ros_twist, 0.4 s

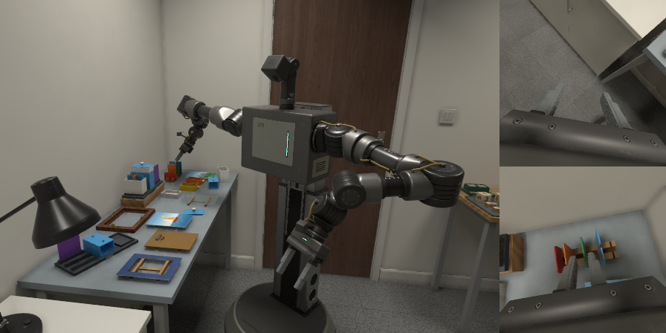R 7 -865 880, 37 -44 -82, -76 -65 0, 20. L 490 377 885, 55 -15 -82, -27 -96 0, 67. Base. Camera 1102 795 1397, -70 -66 -28, -69 72 3

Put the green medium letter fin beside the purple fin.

right_twist: {linear: {x: 0.020, y: -0.025, z: -0.066}, angular: {x: 0.00, y: 0.00, z: 0.00}}
right_gripper: {position: 0.020}
left_twist: {linear: {x: 0.000, y: 0.000, z: 0.000}, angular: {x: 0.00, y: 0.00, z: 0.00}}
left_gripper: {position: 0.067}
cmd_vel: {linear: {x: 0.000, y: 0.000}, angular: {z: 0.000}}
